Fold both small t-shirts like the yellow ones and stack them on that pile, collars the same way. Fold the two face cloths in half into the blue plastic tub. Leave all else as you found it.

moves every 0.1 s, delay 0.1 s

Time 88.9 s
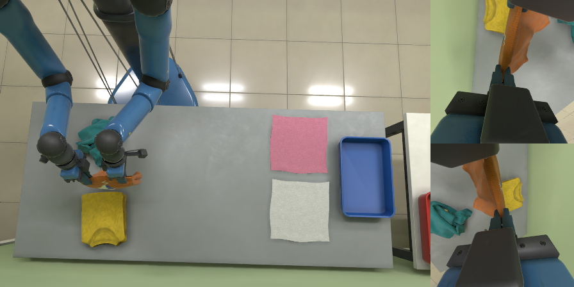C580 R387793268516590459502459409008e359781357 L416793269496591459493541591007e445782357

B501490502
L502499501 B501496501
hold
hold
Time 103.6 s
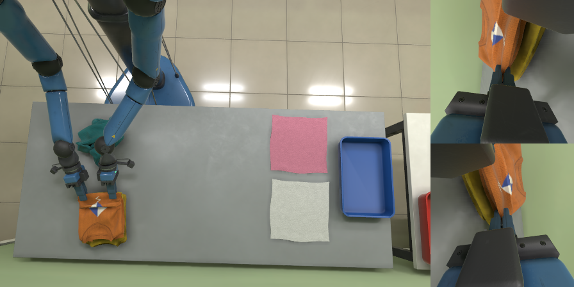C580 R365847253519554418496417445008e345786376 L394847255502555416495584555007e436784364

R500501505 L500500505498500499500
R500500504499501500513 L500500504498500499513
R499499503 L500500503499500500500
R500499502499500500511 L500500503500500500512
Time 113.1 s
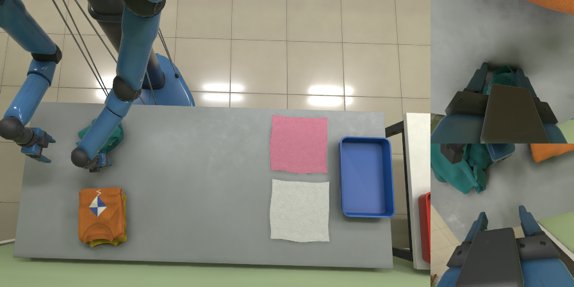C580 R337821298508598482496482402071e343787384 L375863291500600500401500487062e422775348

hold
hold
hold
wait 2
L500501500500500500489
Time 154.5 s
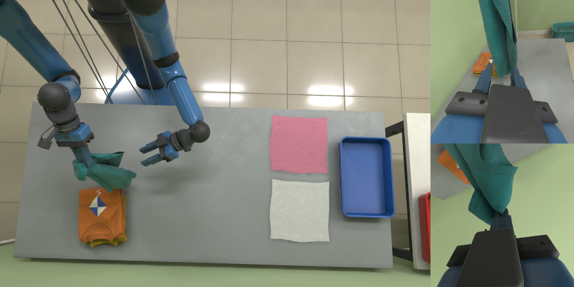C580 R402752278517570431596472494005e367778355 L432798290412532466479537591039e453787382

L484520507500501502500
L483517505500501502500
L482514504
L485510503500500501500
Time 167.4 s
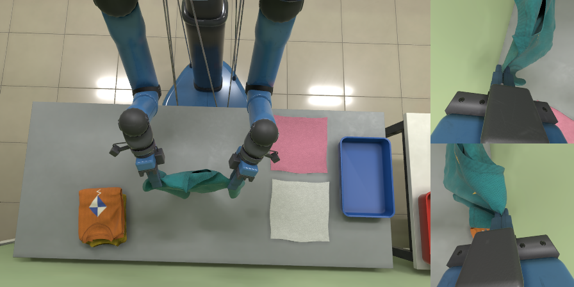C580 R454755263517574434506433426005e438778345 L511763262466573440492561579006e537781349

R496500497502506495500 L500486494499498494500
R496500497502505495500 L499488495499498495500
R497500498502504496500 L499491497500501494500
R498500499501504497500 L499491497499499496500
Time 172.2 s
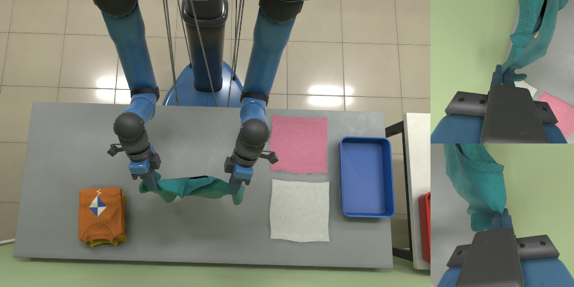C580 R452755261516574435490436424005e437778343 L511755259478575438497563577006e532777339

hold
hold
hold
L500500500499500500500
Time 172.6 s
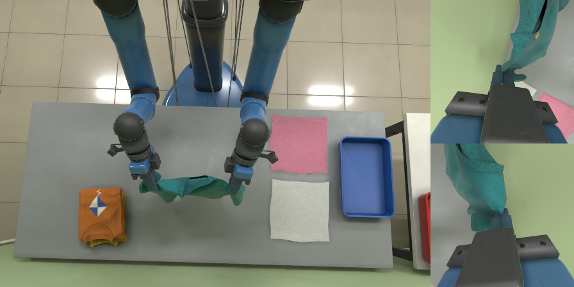C580 R452755261516574435490436424005e437778343 L511755259478575437496563577006e532777339

hold
hold
hold
hold
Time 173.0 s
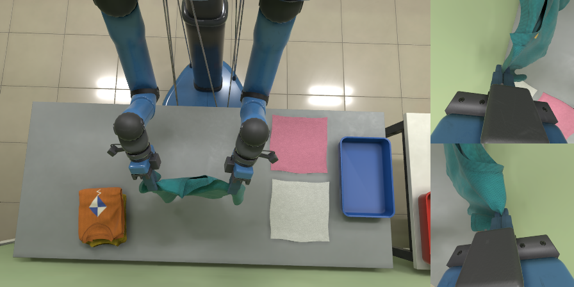C580 R452755261516574435490436424005e437778343 L511755259478575437496564577006e532777340

hold
hold
hold
hold
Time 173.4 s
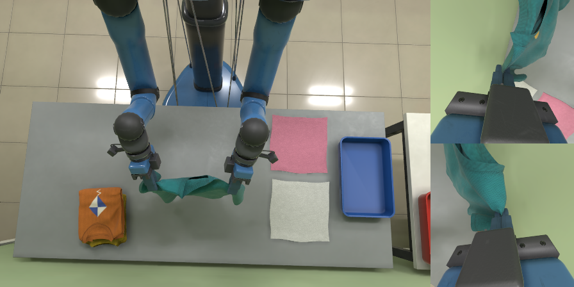C580 R452755261516574435490436424005e437778343 L511755259478574437496564577006e532777340

hold
hold
hold
hold
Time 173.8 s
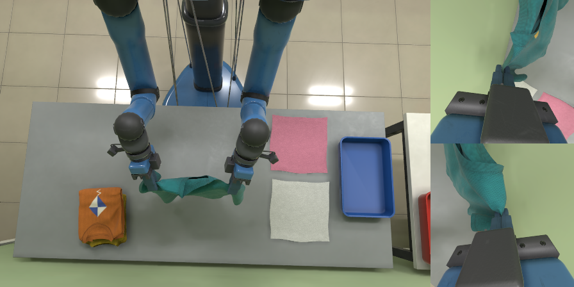C580 R452755261516574435490436424005e437778343 L511755259478575437496564577005e532777340

hold
hold
hold
hold
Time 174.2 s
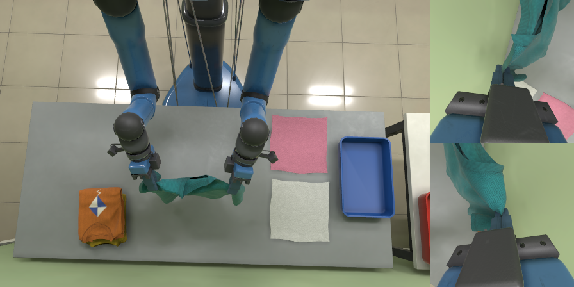C580 R452755261516574435490436424005e437778343 L511755259478574436496564576006e532778340

hold
hold
hold
hold
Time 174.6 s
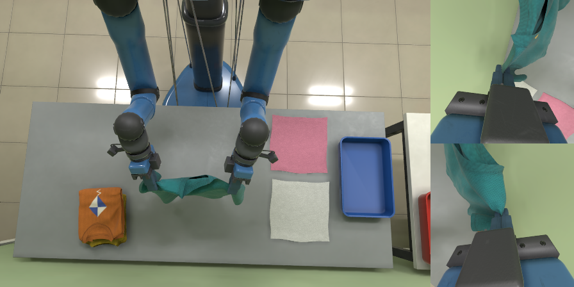C580 R452755261516574435490436424005e437778343 L511755259478574437496564577006e532777340

L500497498497497503500
hold
L500500501
L500499501501501499500
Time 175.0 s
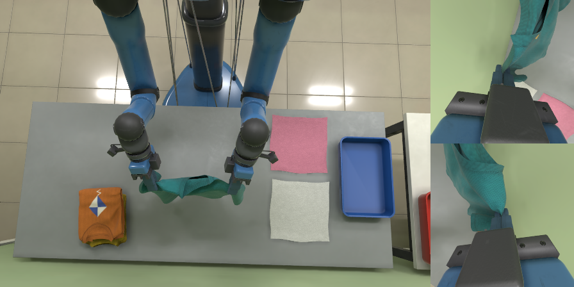C580 R452755261516574435490436424005e437778343 L511755259478574436494565576006e533778341

L500499500
hold
hold
hold
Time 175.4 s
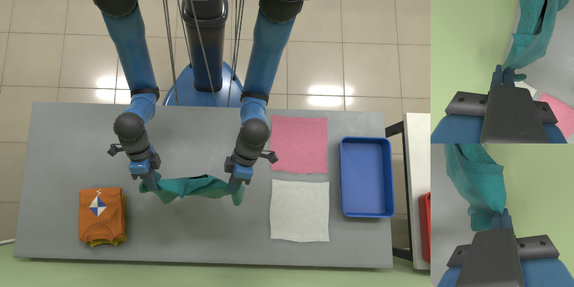C580 R451755261516574435490436424005e437778343 L511755259478575437496564577006e532777340

hold
hold
hold
hold
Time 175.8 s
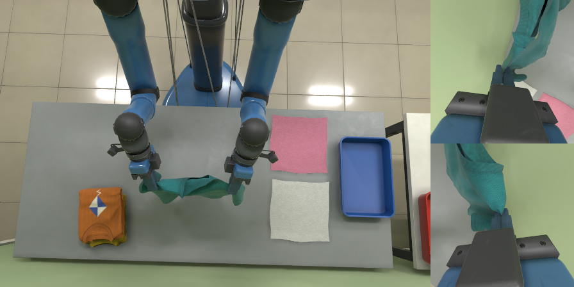C580 R452755261516574435490436424005e437778343 L511755259478575437496564577006e532777340

hold
hold
hold
hold
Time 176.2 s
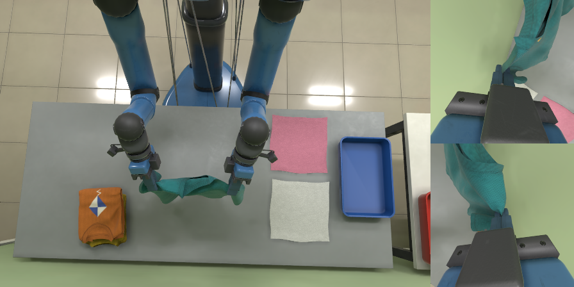C580 R452755261516574435490436424005e437778343 L511755259478573435493565576006e533778342

hold
hold
R499500495 L500499495
R499501490500500499500 L500499490
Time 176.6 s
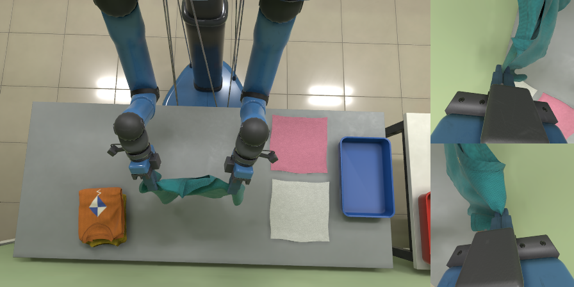C580 R452755261516574435490436424005e437778343 L511755259478575437496564577006e532777340

R499501487 L501500487
R498501484 L501500484501502498500
R498502481 L500500481
R498502479 L500500479
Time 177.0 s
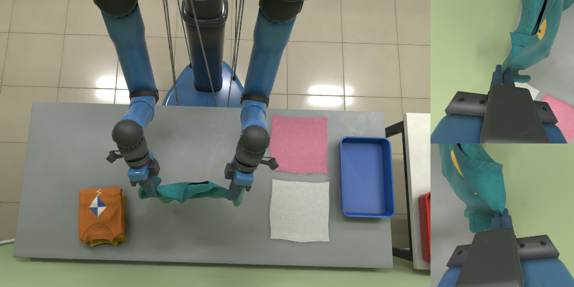C580 R451756255517574435490436424005e437776340 L511755253478575437497564577006e532775336

R497503478 L501500478
R497503477 L501501477
R498504476 L501501475
R498504475 L501500474
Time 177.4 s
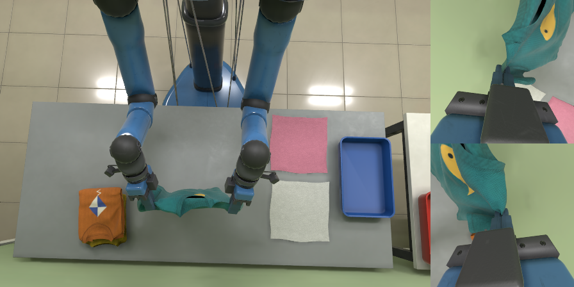C580 R450757245517575436490436424005e436773336 L511756243478575437497564577006e532772331

R497505475 L500501475
R497505475501500499500 L500502475
R498506476 L501503476501500500500
R498506476 L500503476
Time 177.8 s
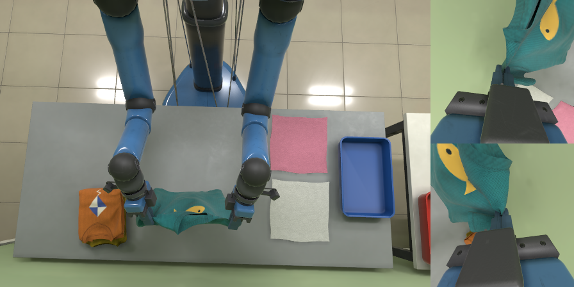C580 R449760234517575436490437423005e436770330 L511756231478575437497564577006e532768325

R498506478500501500500 L500504478500500500500
R498506481501501500500 L501504481501500500500
R498506483501500500500 L501503483
R499505485501500500500 L500503485501500500500
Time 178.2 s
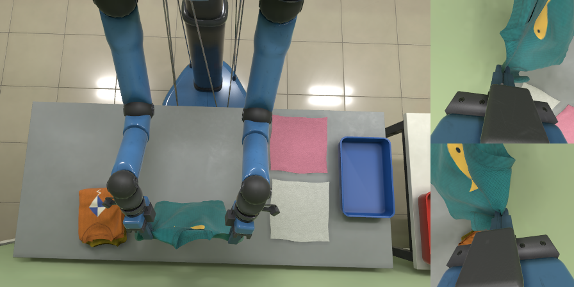C580 R448763224517576437489438422005e435766325 L511758221478576438497562578006e532763320

R499504487 L500503487
R499504491 L500502490501500500500
R499501495500500500500 L500500495
hold
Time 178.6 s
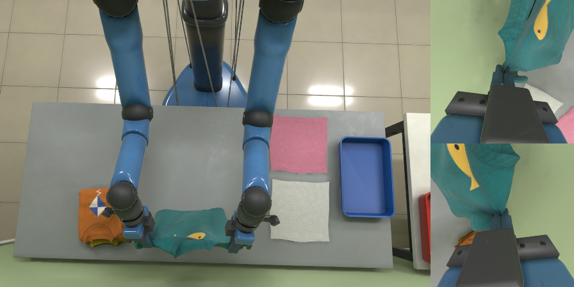C580 R447765217517577438489439422005e435762322 L511760215478577440496561579006e532760316

hold
L501499501
hold
hold
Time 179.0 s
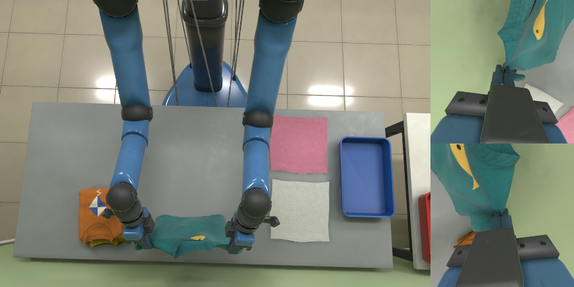C580 R447765217517577438490439422005e435762321 L511760215478577440497561579006e532760316

hold
hold
hold
hold
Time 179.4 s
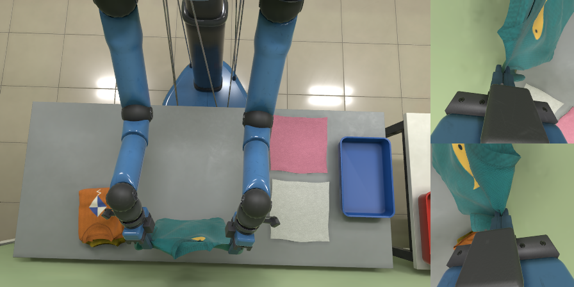C580 R447765217517577438490439422005e435762322 L511760215478577440497561579006e533760316

hold
hold
hold
hold
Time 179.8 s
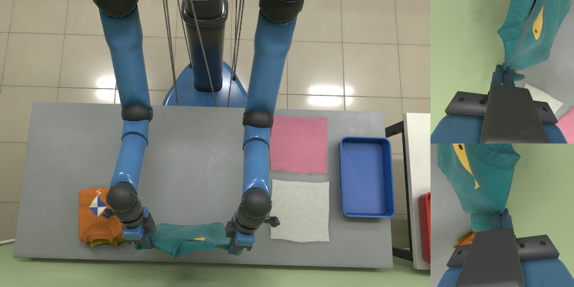C580 R447765217517577438490439422005e435762322 L511760215478577440497561579006e532760316

hold
hold
hold
hold
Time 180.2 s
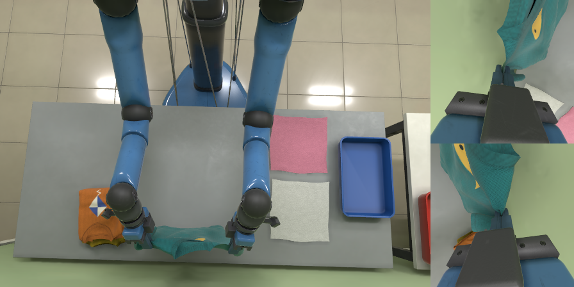C580 R447765217517577438490439422005e435762322 L511760215478577440497561579006e533760316

hold
hold
hold
hold
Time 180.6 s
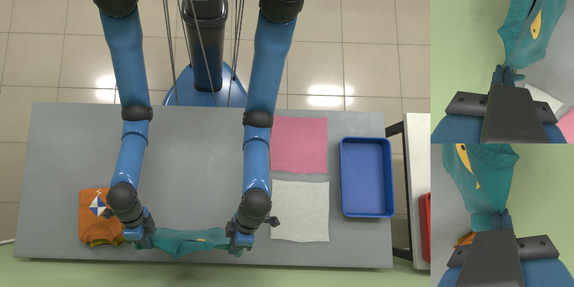C580 R447765217517577438490439422005e435762322 L511760215478577440497561579006e532760316

R500504501501500500500 L500504501
R500509501 L500509502
R500512502501500500500 L500511502501500500500
R501512503501500501500 L500512503
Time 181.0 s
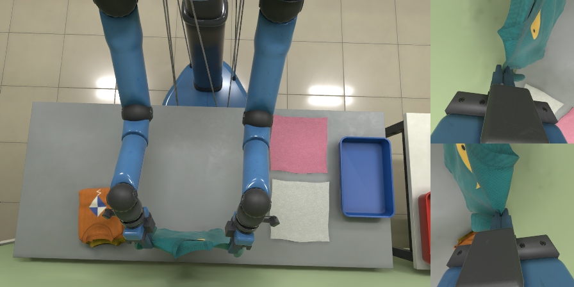C580 R447767218517577439490440421005e435763322 L511762215478577440497561579006e533761317

R501512504 L500512505
R500512505501500500500 L501513506
R500513507 L501513507500500500500
R500513508 L500513509
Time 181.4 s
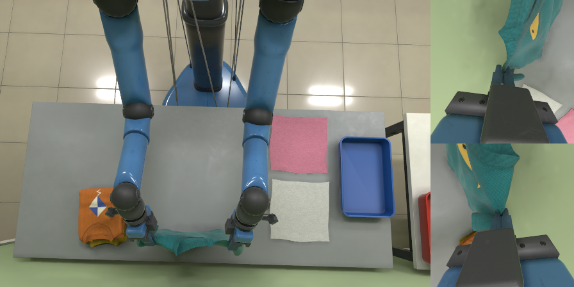C580 R448773219517578440491441420005e435765325 L511768217478577441497560580006e533764320

R500513511 L500514513
R500513515 L501513516
R501514519 L501513519
R501514521 L501514522
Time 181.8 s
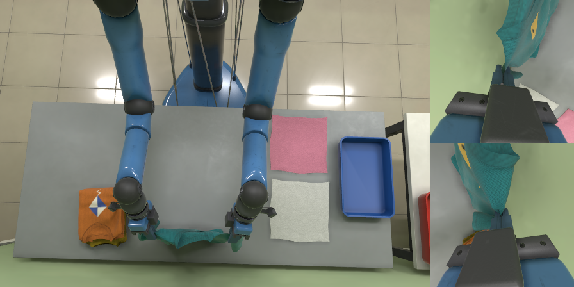C580 R448779224517578440491441420005e435770330 L512774222478578441497560580006e533768326

R501513521 L501515523
R501514522 L501516524
R500515522 L501515524
R500515523 L501515524501500500500
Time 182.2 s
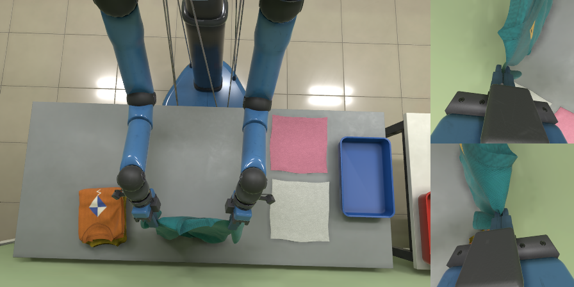C580 R448785233517578440490441420005e435776340 L512781232478577441497560580006e534775336

R501514525 L501515526
R501514526501500500500 L501515527
R501514527 L501516528501500500500
R501515528501500500500 L501516529
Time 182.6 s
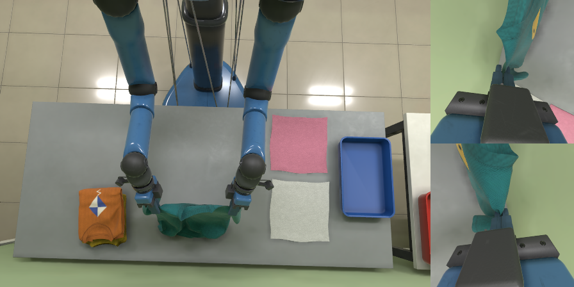C580 R448792244517578440491441420005e435781351 L513788243478578441497560580006e536781347

R501516528 L500517529
R501516527501500500500 L500518528
R501517527 L501519528501500500500
R501518527501500499500 L502520529
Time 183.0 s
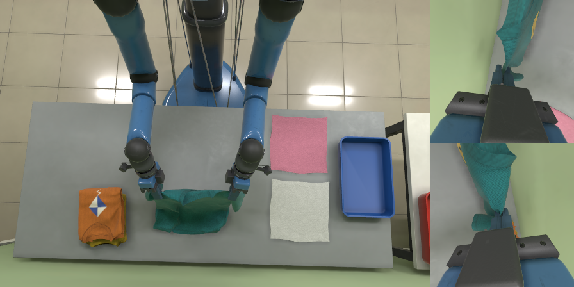C580 R449799256517579441491442419005e434785364 L513795256478578442497559581006e537785361

R501519527 L502520529501501501500
R501519528501499499500 L501520529
R501519528501499498500 L501521529500501502500
R501519527500500498500 L501521528
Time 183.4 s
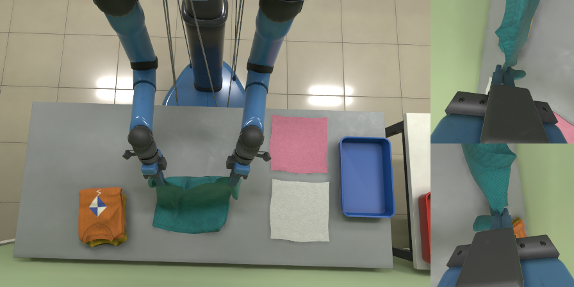C580 R449808270519580442491443418005e433787381 L514806270477579443497558582006e540787380

R501520526500500498500 L501521528501500502500
R501520526501499498500 L501522528
R501520526501499498500 L501522526500501502500
R501520525 L501521525
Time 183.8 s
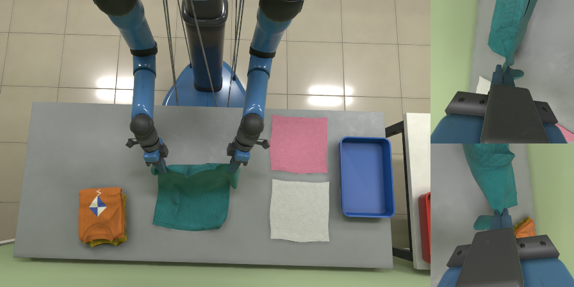C580 R450816280521579443490444418005e432787392 L514814282475579444496557582006e542787391

R501521525500500499500 L501522526501501501500
R501521525501500498500 L501522526501501501500
R500520523 L501522524500500502500
R500520522500499498500 L501522523500500502500
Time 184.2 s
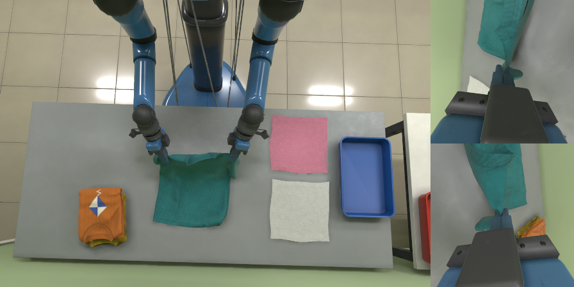C580 R450826291523579443489444418005e431785404 L515824293472579445496556582006e545784404

R501520522 L501521522501501501500
R501519521501500499500 L501521522501501501500
R501519520501500499500 L501521521
R500518519 L501519520500500501500
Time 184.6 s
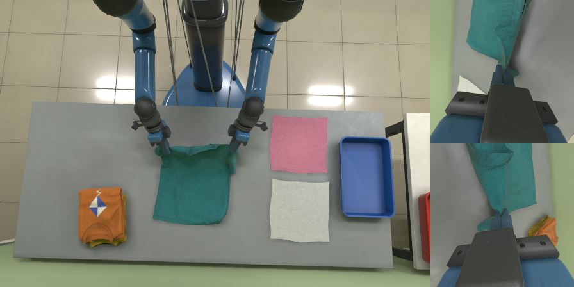C580 R451834301525579444488445417005e431782414 L515834303470578446495556583006e546781413

R500517519501500498500 L501518519501500502500
R501517518 L501518517
R501516516500499499500 L501518516
R500515516 L500516515500501501500
